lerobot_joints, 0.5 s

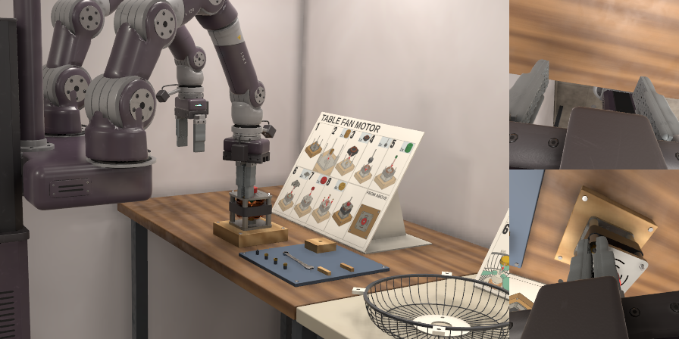R joints -24 24 30 95 0 31 168, 412 -32 111, 0 0 -100, -59 81 0, 7. L joints 16 15 28 98 0 39 -16, 422 291 173, 0 0 -100, 0 -100 0, 94. Torso joints 725. Base. Camera -441 -1586 493, 48 86 -18, 87 -49 2
{"right_j1.pos": -23.8, "right_j2.pos": 24.3, "right_j3.pos": 30.2, "right_j4.pos": 94.7, "right_j5.pos": 0.5, "right_j6.pos": 30.8, "right_j7.pos": 167.6, "right_grip.pos": 7, "left_j1.pos": 15.7, "left_j2.pos": 15.4, "left_j3.pos": 27.8, "left_j4.pos": 97.7, "left_j5.pos": 0.3, "left_j6.pos": 38.8, "left_j7.pos": -15.9, "left_grip.pos": 100, "t1.pos": 725.3, "forward.pos": 0.0, "left.pos": 0.0, "turn_left.pos": 0.0}

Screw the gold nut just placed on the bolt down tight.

{"right_j1.pos": -24.2, "right_j2.pos": 24.1, "right_j3.pos": 30.3, "right_j4.pos": 94.8, "right_j5.pos": -0.5, "right_j6.pos": 30.6, "right_j7.pos": 130.9, "right_grip.pos": 23, "left_j1.pos": 15.7, "left_j2.pos": 15.4, "left_j3.pos": 27.8, "left_j4.pos": 97.8, "left_j5.pos": 0.3, "left_j6.pos": 38.8, "left_j7.pos": -15.9, "left_grip.pos": 100, "t1.pos": 725.4, "forward.pos": 0.0, "left.pos": 0.0, "turn_left.pos": 0.0}
